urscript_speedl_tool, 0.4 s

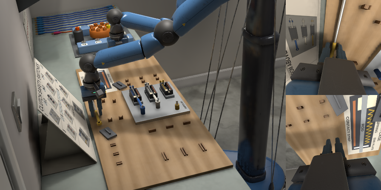R -176 796 1706, 0 100 0, -97 0 -22, 14. L -264 854 1356, -2 100 -1, 97 2 26, 22. Base. Camera 890, -4 50 86, 100 8 0

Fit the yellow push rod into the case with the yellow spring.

speedl(in_tool([0.000, 0.000, 0.000, 0.00, 0.00, 0.00]), a=5) # right
rq_move(217) # right
speedl(in_tool([0.000, 0.002, 0.000, 0.00, 0.00, 0.00]), a=5) # left
rq_move(254) # left
set_base([0.000, 0.000, 0.000])
